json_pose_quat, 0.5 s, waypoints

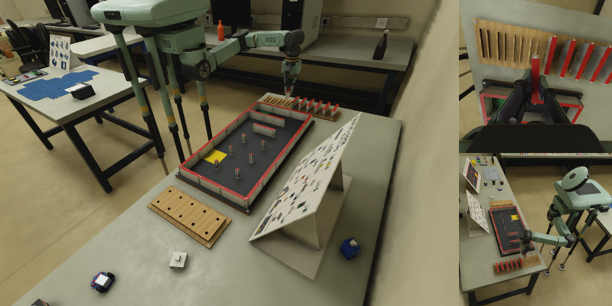R 617 263 874, 0 0 -100, 99 15 0, 11. Base. Camera 1021 -807 1382, -48 60 -64, 82 57 -7
{"arm": {"position": [0.617, 0.263, 0.874], "rotation": [0.001, -0.650, -0.760, -0.002], "gripper": 0.011}, "base": [0.000, 0.000, 0.000]}

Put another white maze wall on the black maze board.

{"arm": {"position": [0.671, 0.119, 0.873], "rotation": [0.000, -0.354, -0.935, -0.001], "gripper": 0.000}}
